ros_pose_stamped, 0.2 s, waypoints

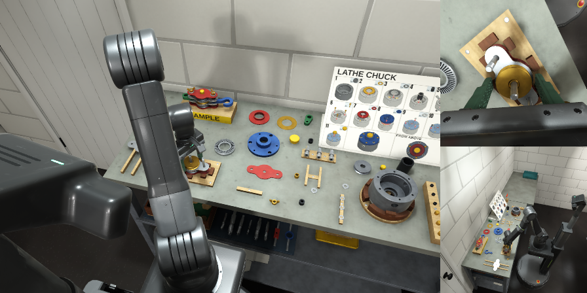R 432 135 53, 0 0 -100, -86 51 0, 70. Base. Camera -203 -214 921, 63 23 -75, 28 -96 -7
pose: {position: {x: 0.4315, y: 0.1352, z: 0.0531}, orientation: {x: 0.494, y: -0.869, z: 0.001, w: 0.000}}
gripper: {position: 0.0702}
base: {forward: 0.0000, left: 0.0000, turn_left: 0.000}

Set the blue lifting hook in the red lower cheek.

pose: {position: {x: 0.4312, y: 0.1353, z: 0.0654}, orientation: {x: 0.494, y: -0.869, z: 0.001, w: 0.000}}
base: {forward: -0.0002, left: -0.0001, turn_left: 0.000}
